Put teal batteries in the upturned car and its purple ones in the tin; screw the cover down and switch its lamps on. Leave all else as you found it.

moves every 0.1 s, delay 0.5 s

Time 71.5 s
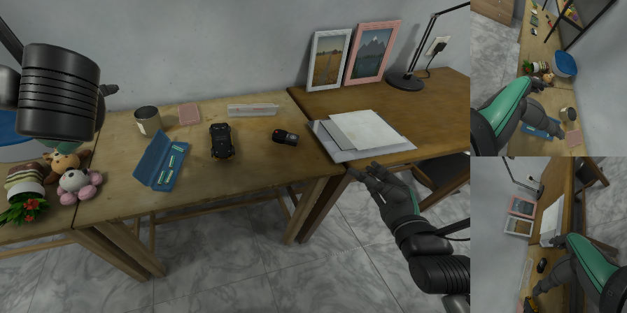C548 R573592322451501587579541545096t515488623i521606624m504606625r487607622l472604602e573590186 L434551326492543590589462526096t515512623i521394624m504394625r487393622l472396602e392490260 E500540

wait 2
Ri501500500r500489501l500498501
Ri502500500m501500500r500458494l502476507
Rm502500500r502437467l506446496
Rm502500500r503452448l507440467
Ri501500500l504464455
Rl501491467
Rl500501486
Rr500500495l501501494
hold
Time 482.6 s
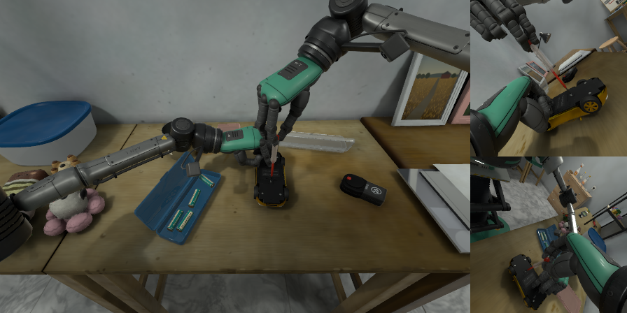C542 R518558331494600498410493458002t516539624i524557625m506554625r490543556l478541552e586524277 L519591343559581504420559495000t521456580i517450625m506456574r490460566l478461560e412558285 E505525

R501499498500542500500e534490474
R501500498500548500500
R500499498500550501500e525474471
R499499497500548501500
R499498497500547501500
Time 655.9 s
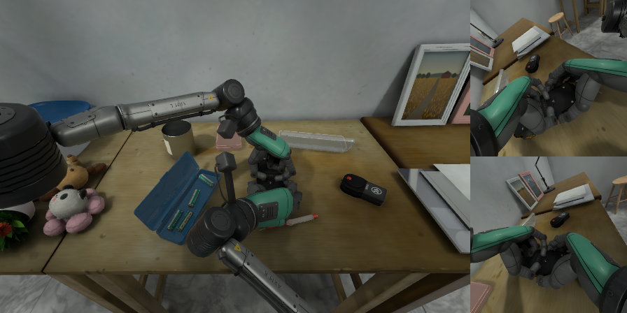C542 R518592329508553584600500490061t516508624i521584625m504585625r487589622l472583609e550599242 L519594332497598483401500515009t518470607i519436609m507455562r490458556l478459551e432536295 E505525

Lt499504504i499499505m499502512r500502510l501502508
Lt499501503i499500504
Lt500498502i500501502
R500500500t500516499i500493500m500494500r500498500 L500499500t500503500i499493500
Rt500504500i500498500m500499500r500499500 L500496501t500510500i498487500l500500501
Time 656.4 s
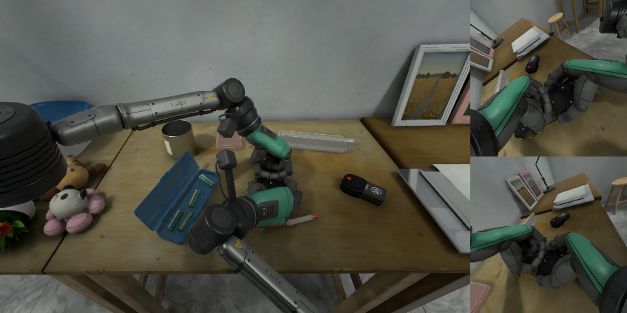C542 R518592329508554584600500490061t515508624i522584626m504584625r487589622l472583609e550599244 L519594332497598483401500515000t518460603i520448604m507455562r490457556l478459551e432536295 E505525

Rt500499500i500501500m500501500r500501500l500501500 L501492502t500515501i498483500
Rt500499500i500501500m500501500r500501500 L501491502t499511500i498486500
Rt500499500i500502500m500502500r500502500 L501492502t499508501
Rt499498500i500503500m500502500r500503500l500502500 L500495501t500504500
Rt499496500i500505500m500505500r500505500l501506500
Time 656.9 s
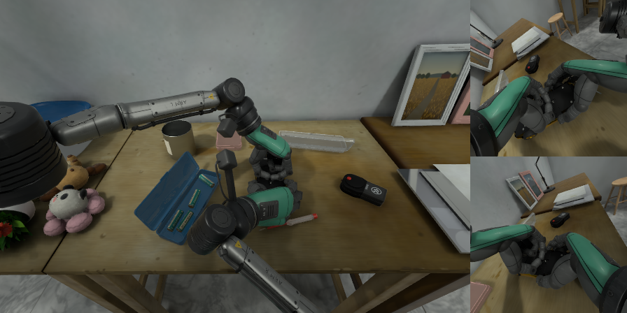C542 R518592329508554583600500490062t516508624i522584626m504585626r487589622l472582609e550599244 L519593332497598483401500515000t518463606i519444608m506457574r490460566l479461559e432535295 E505525

Rt499496500i499504500m500504500r500502500l501506499
Rt499498500r500499500l501504499
Rr500497500l500503499 Lt499501500
Rt500501500l499505498
hold
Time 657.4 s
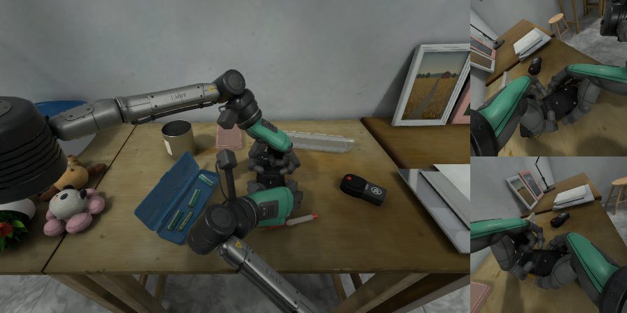C542 R518592329508555583600500490068t516505624i522588626m504588626r487592622l472585610e550599244 L519590333497598483401500515021t517478607i516427608m506457574r490460566l479461560e433534295 E505525

hold
R500500499502501500500
R500501498503501500500e496503493
R499502497504501500500e495505489
R499502496504501500500e495504489
Re497502494
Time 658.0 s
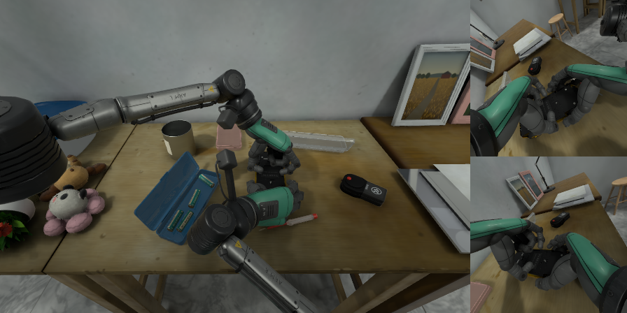C542 R518592329508555583600500490074t515502624i521591626m504591626r487591622l473590609e550599244 L519590333497598483401500515022t516479607i516427608m506457574r490460566l479461560e433534295 E505525

hold
hold
hold
hold
Rt500504500i500498500m500497500r500498500l500499500
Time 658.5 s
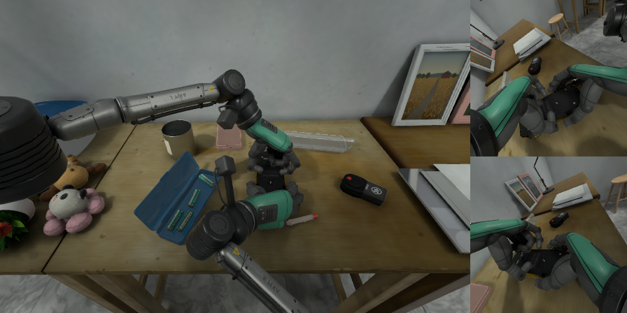C542 R518593328509550586599500489074t515502624i521591626m504591626r487591622l473590609e549600240 L519590333497598483401500515022t516479607i516427608m506457574r490460566l479461560e433534295 E505525

Rt500509500i500493500m500492500r500492500l500496500
Rt500501500i500489500r500489500l499498500
Rt500509500i500498500m500499499r501499500l499502499
Rt500522499i500497500m500498499r501499500
Rt501531497i500494500m500497499r501498500
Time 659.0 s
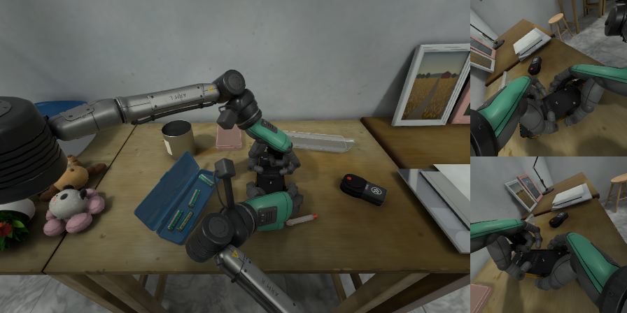C542 R518593328510550586599500489074t515502624i521591626m504591626r487591622l473590609e548600240 L519590333497598483401500515022t516479607i516427608m506457574r490460566l479461560e433534295 E505525

Rt501525498i500491500m500492499r500496500
Rt500525497i500485499m500487499l499500498
Rr501495500
hold
Rr501495500
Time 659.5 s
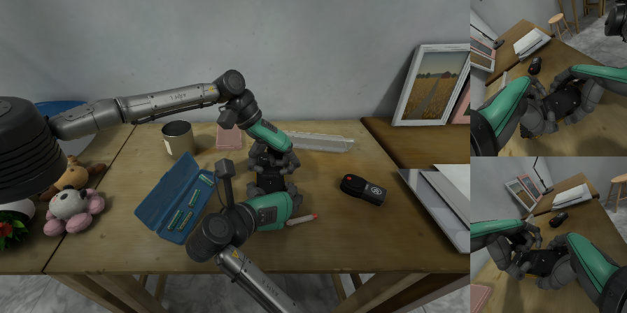C542 R518593328510550586599500489066t516507624i521586626m504590625r487589622l473583611e548600240 L519590333497598483401500515022t516479607i516427608m506457574r490460566l479461560e433534295 E505525

hold
hold
hold
L500501498502498500500
L499502497505496500500
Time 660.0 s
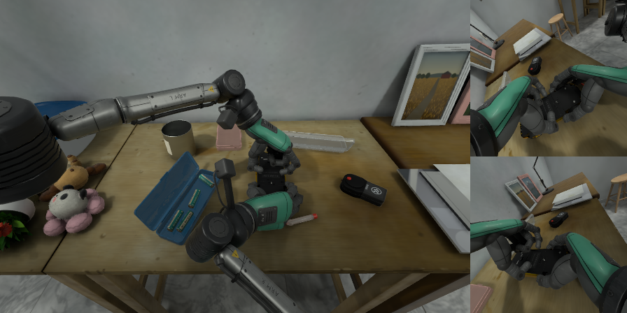C542 R518593328510550586599500489063t516509624i521586626m504590625r487590622l473583609e548600240 L519590333497598483401500515022t516479607i516427608m506457574r490460566l479461560e433534295 E505525

L499503496507495499500
L499503496506496499500
L499502497504498499500
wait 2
L500499500
hold
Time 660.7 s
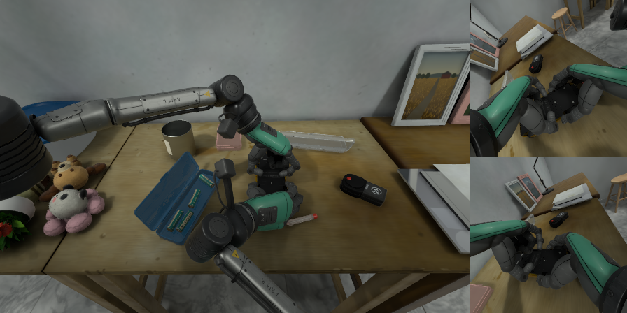C542 R518593328510550586599500489063t516509624i521586626m504590625r487590622l472583609e549600240 L519591332499599489401500511022t516479607i516427608m506457574r490460566l479461560e429533295 E505525

hold
L501504499501499500500
L502508498502498500500
L502509498
L501506499
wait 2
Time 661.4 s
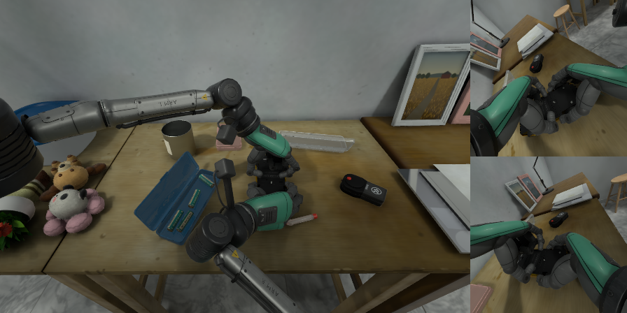C542 R518593328510550586599500489063t516509624i521586626m504590626r487590622l472583609e548600240 L519591331499600491400500509022t516479607i516427608m506457574r490460566l479461560e427533294 E505525

L500502500
L500503500t500499500
hold
hold
Lt501495500i501505500
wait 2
Li500504501
Li500504501
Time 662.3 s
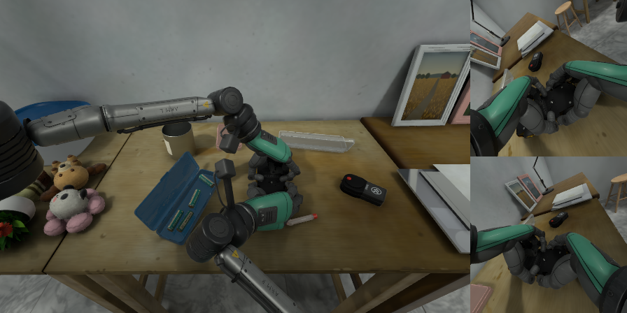C542 R518593328510550586599500489063t516509624i521586626m504590626r487590622l472583609e549600240 L519594331500600493400500508022t516479606i517427607m506457574r490460566l479461560e426533294 E505525

Lt500497501i500505501
Lt500497500i500505500
Lt500496500i500505500
Lt500496500i500505500
Lt500501500i501505500
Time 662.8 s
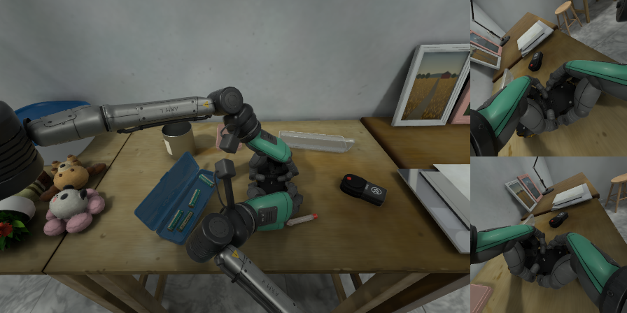C542 R518593328510550586599500489063t516509624i521586626m504590626r487590622l472583609e549600240 L519594331500600493400500508015t517475606i517433607m506457574r490460566l479461560e426533294 E505525

Lt500501500i500501500
Lt500498499i500503498m500500499r500500499l500500499
Ri499486499m501488499 Lt501494498i501504497m501500497r500500497l500500497
Li501505498l501500497
Lt500495498i501506498m500500497r500500497
Lm500500497r500500497l501499498
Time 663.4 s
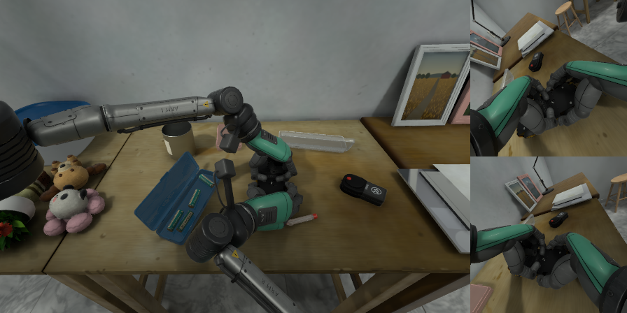C542 R518593328510550586599500489063t515509624i521586626m504589626r487590622l472583609e548600240 L520594331500600493400501507010t517473606i518438608m506457574r490460566l479461560e426533294 E505525

Lm500500497l501500498
Lm500500497r500500497l500500498
hold
Lm500500497r500499497l500500498
hold
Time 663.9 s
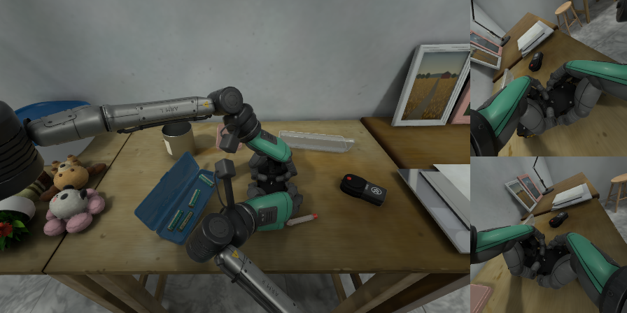C542 R518593328510550586599500489063t515509624i521586626m504590626r487590622l472583609e549600240 L519594331500600493400500508009t517471606i518436608m506457570r490460562l479461556e426533294 E505525

Lm500500497r500499498l500499498
hold
hold
Lm500498499r499499499l500499499
hold
hold
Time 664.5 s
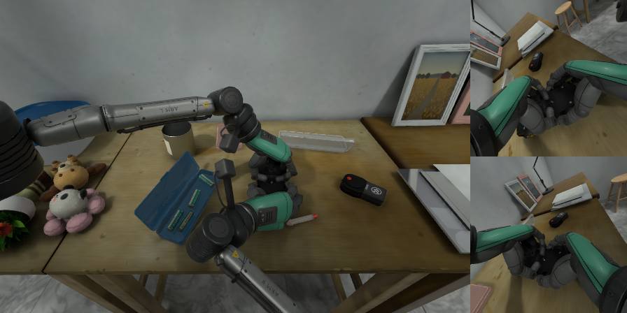C542 R518593328510550586599500489063t515509624i521586626m504590626r487590622l472583609e549600240 L519594331500600493400500508009t517471606i518436608m507457565r490459558l479460553e426533294 E505525

Lt501493497i502510496m500500501r500499500
Lt501489495i502513494
hold
Lt501488495i503514494m500500499
Lr500499499
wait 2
L499502498
L499501498
L500500498
hold
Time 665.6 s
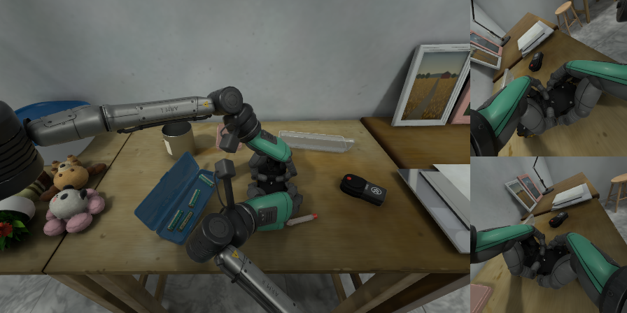C542 R518593328510550586599500489063t515509624i521586626m504589626r487590622l472583609e549600240 L519594331500600493400500507010t518471607i519437608m506455563r490457556l478459551e426533294 E505525

hold
R500500501499500500500 L500499498
R500500501498500500500 L500498498
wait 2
R501500501499500500500 L500498498
R501500501498500500500
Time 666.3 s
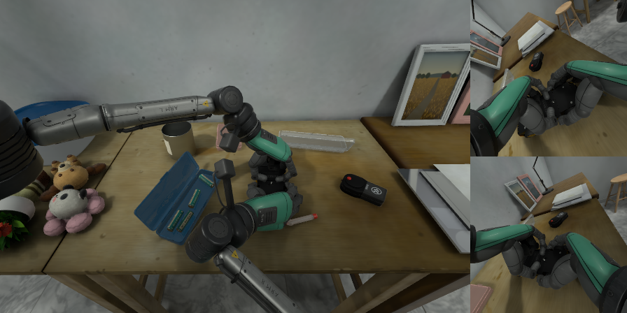C542 R518593328510550586599500489063t515509624i521586626m504589626r487590622l472583609e548600240 L519594331500600493400500507010t518471607i519437609m506455563r490457556l478459551e426533294 E505525

L500497498
hold
hold
hold
R500501501499499500500
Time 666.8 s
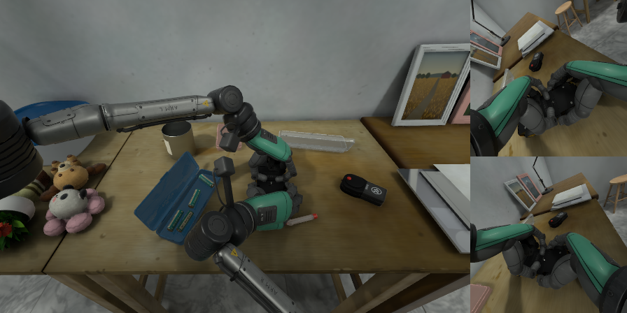C542 R518593328510551585599500488063t515509624i521585625m504589626r487590622l472583609e548600240 L519594331500600493400500507009t518471607i519437609m506455563r490457556l478459551e426533294 E505525

R500502501498499500500 L500497498
hold
hold
R501501501498500500500 L500496498
hold
R501502502498500500500
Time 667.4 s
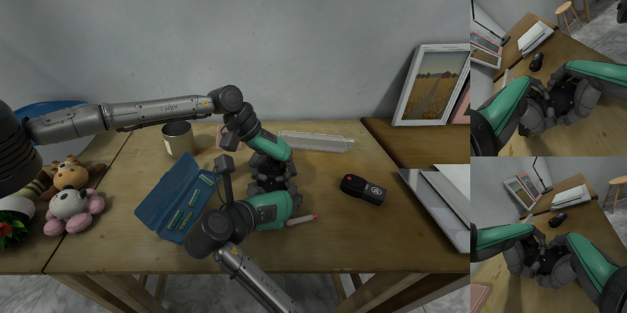C542 R518593327510553584599500488063t515509624i521585625m504589626r487590622l472583609e547600240 L519594331500600493400500507009t518471607i519437609m506455563r490457556l478459551e426533294 E505525

hold
hold
R501502501
hold
L500496498
